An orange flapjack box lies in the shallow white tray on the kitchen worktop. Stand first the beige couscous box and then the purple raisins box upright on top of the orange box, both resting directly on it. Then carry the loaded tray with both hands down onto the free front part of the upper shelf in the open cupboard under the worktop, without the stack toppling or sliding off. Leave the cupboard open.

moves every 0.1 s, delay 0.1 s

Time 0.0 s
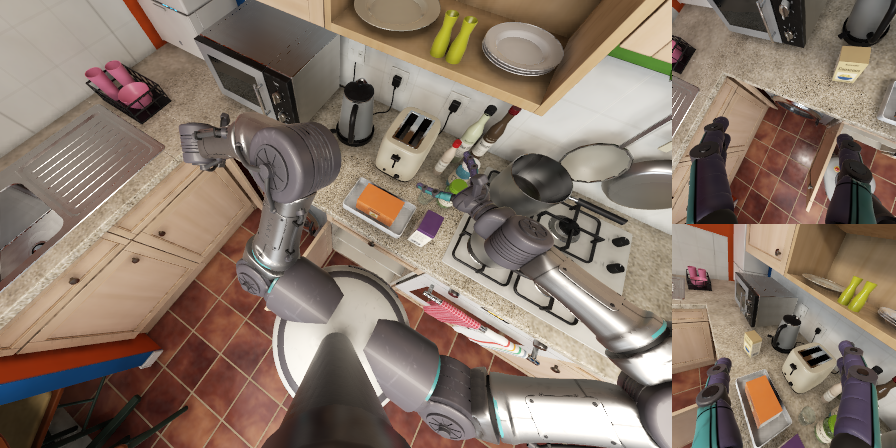C568 R552593313466528590584465542083t500450596i508549597m492549597e591572226 L438613343489580559595526481083t500550596i508451597m492451597e488557293

hold
L500501500499500500500
L500506501497501500500
L501515503492501501500e496502508
L502524506487502503500e494504513
L504532507484504504500e492507518
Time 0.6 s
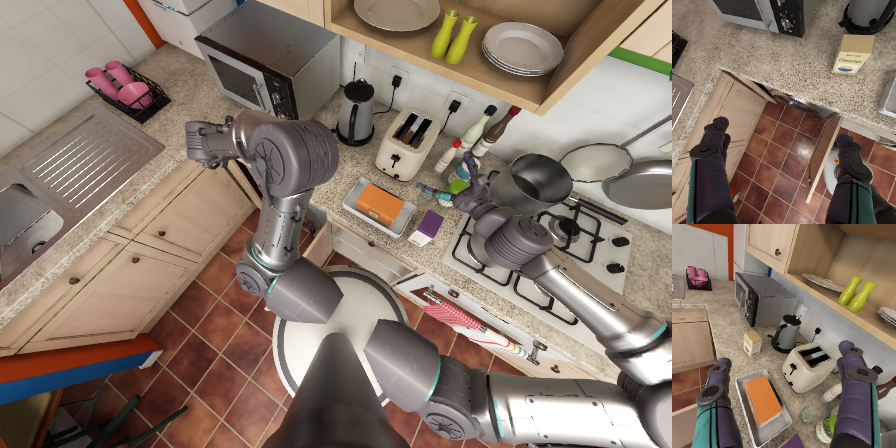C568 R552593314466528590584465542083t500450596i508549597m492549597e591572226 L438617343489585551594526478083t500550596i508451597m492451597e487558295

L506540509482505505500e490510523
L508546511481507505500e488513527
L511550513482509505500e485516529
L517553516486511505500e483519529
L524555519491513503500e482523528
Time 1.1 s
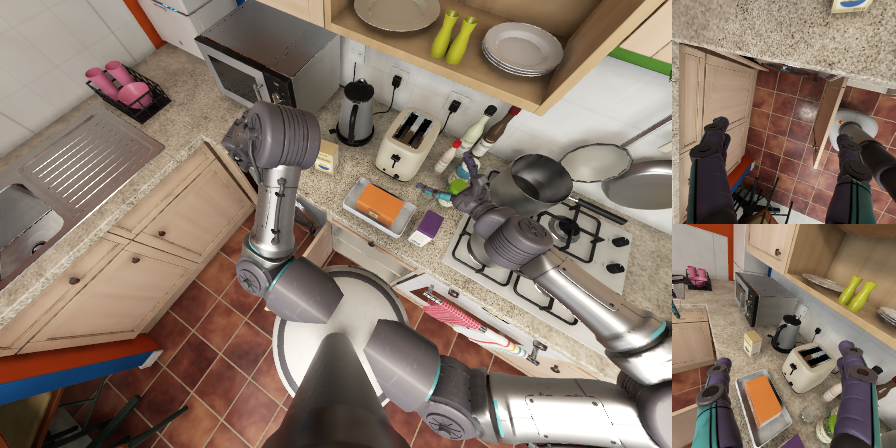C568 R552593314466528590584465542083t500450596i508549597m492549597e592573226 L443642349485596522587523457083t500550596i508451597m492451597e481564308

L531553523497514499500e480526527
L539549527503512495500e478527524
L546542530509510491500e476527521
L550532533514506486500e475527517
L549520535517502482500
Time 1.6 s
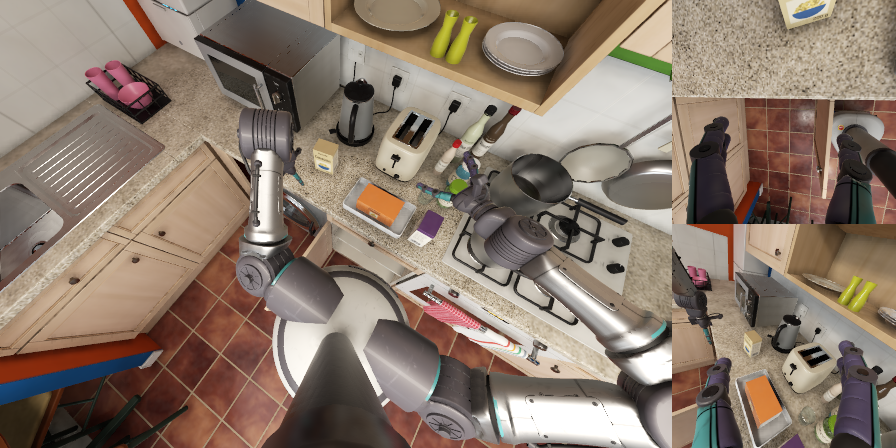C568 R552593313466528590584465542083t500450596i508549597m492549597e591572226 L466670366501595531578519440083t500550596i508451597m492451597e468581324

L545507537519499480500
L538496537520496479500e477523507
L529487536520493479500e479521505
L520481534519492480500e481517502
L510480529516492484500
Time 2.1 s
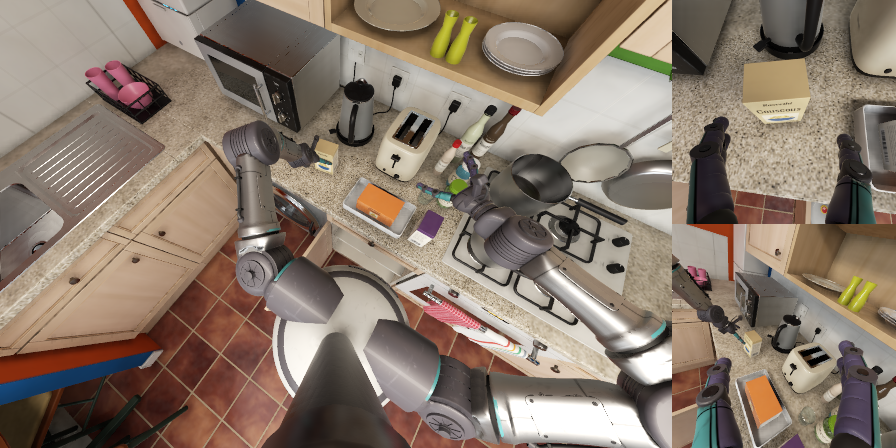C568 R552593314466528590584465542083t500450596i508549597m492549597e592573226 L485667386528571564588507453083t500550596i508451597m492451597e456594328

L504481523513493487500
L501485516509495490500
L499491509505497494500
L499496503
L500499500501500500500
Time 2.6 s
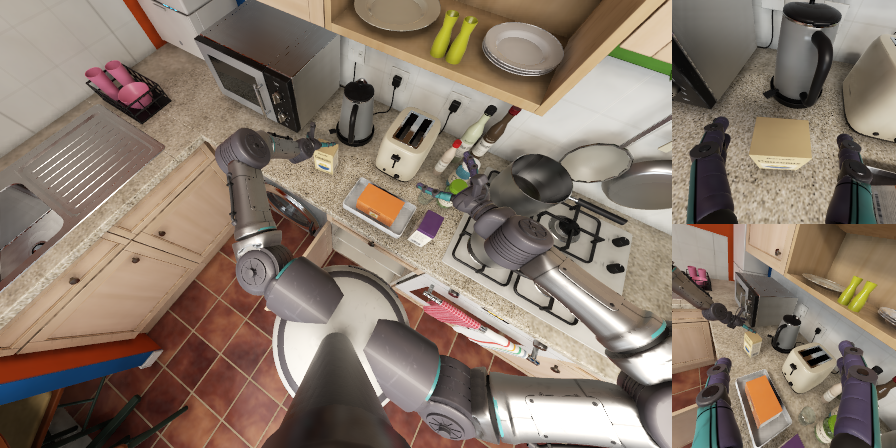C568 R552593314466528590584465542083t500450596i508549597m492549597e592572226 L486660394532556576592500461083t500550596i508451597m492451597e451598328

hold
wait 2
Lt500503498i500497498m500497498
Lt500511494i500489494m500489494
Lt500518488i500481488m500481488
Lt500520485i500479485m500479485
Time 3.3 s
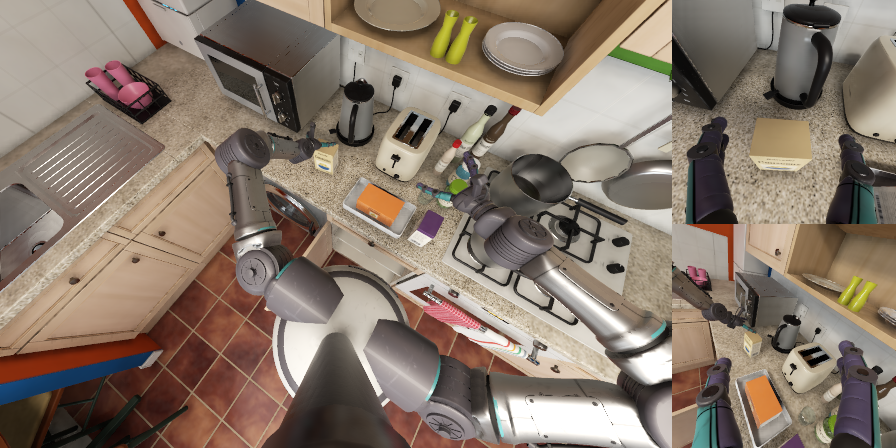C568 R552593314466528590584465542083t500450596i508549597m492549597e592572226 L486660394532556576592500461083t500553594i508448595m492448595e451598328

Lt500514487
hold
hold
Lm500498498
hold
R500504499e500504500 L500504500e503503500
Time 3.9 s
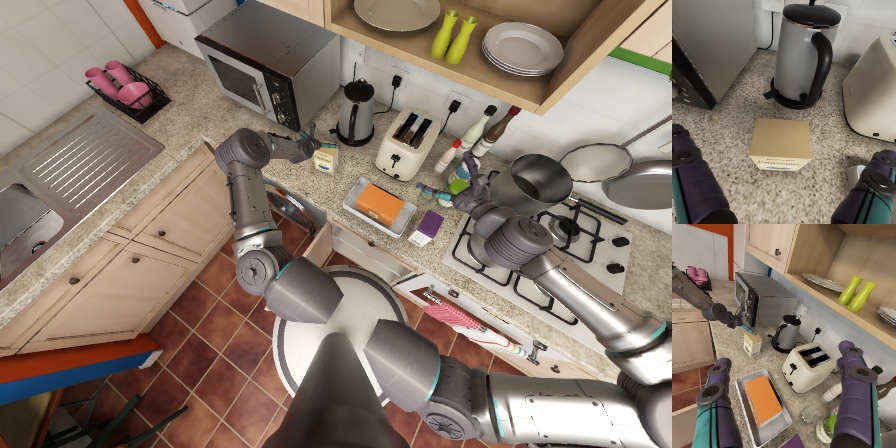C568 R552593314466528590584465542083t500450596i508549597m492549597e592572226 L486660394532556576592500461083t500573579i508428581m492428581e451598328

R500511499e500512500 L500511500e503510500
R500517500e499517500 L500517500e501517500
R500517500e499517500 L500517500e500518500
R499512500e499512500 L500511500e500512500
hold
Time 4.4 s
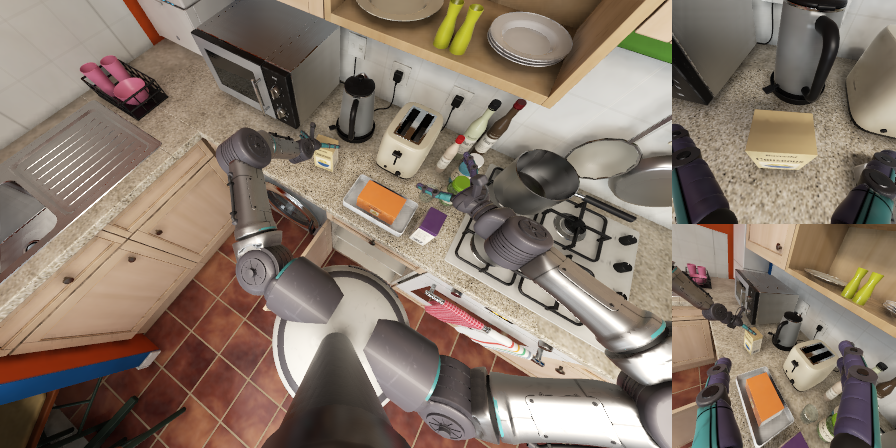C568 R552593313466528590584465542083t500450596i508549597m492549597e591573226 L486661394532556576592500461083t500573579i508428581m492427580e452598328

hold
hold
hold
hold
L501502501499500500500t500498502i500501501m500502502
L502504504497500501500t500494505i500505504m500506505
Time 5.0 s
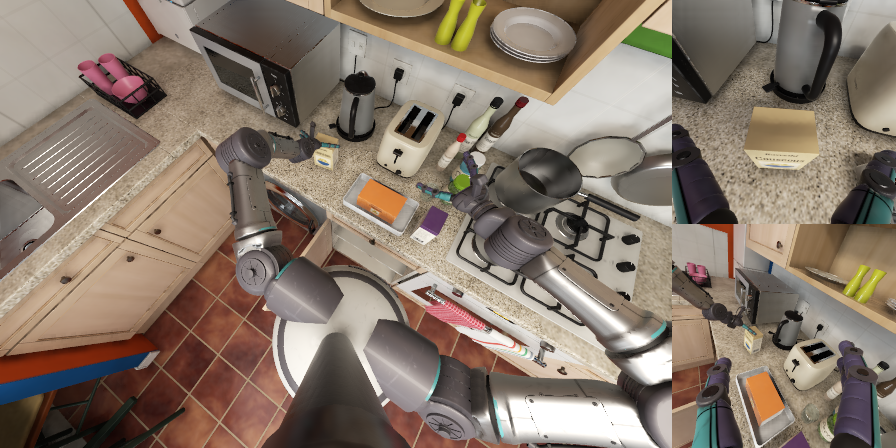C568 R552593313466528590584465542083t500450596i508549597m492549597e591572226 L486660394532556576592500461083t500573578i508428581m492427580e452597328

L503507508494500503500t500491508i500508506m500509507
L505510511492500504500t500499501i500499499m500501501
L506513513491500503500t500497502i500503502m500504504
L506516514492500503500t500507493i500495495m500503502
L505517511495500502500t500502497i500500499
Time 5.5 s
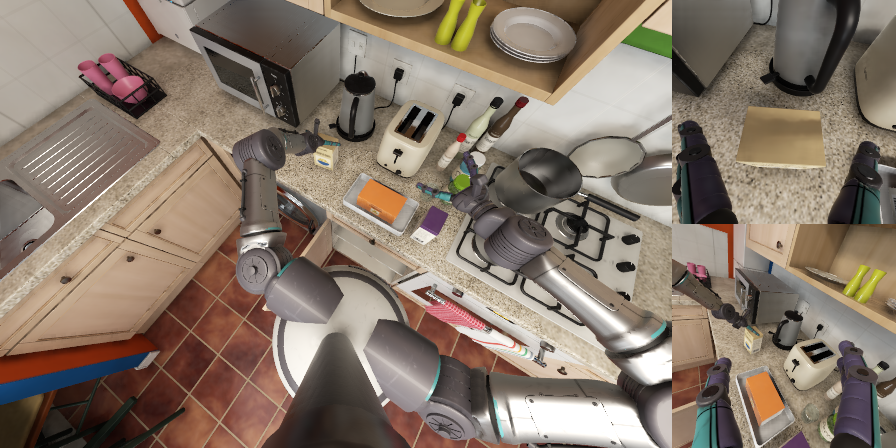C568 R552593313466528590584465542083t500450596i508549597m492549597e591572226 L488665399530566569592500461083t500565587i508433586m492433585e460601330

L504516508t500500499i500501500m500502500
L503513506t500496503i500504502m500501500
L501509504t500498502i500501501m500502501
L500505501t500488508i500508505m500510506
L500501500t500499501i500501501m500500501
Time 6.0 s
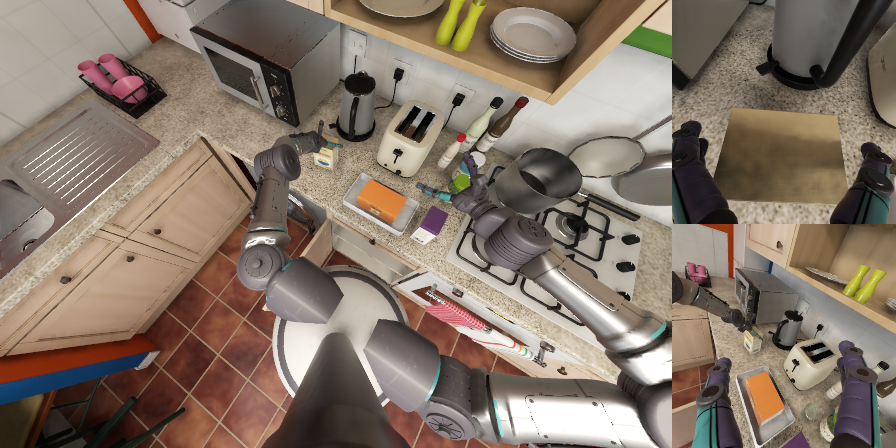C568 R552593313466528590584465542083t500450596i508549597m492549597e591572226 L490673404528570566592500461083t500564587i508435587m492438589e466612331

Lt500495503i500505503m500503502
Lt500504497i500499499m500496497
Lt500499501i500502501m500502501
Lt500496503i500504503m500504503
Lt500496503m500504503
Lt500496503i500504503m500504503
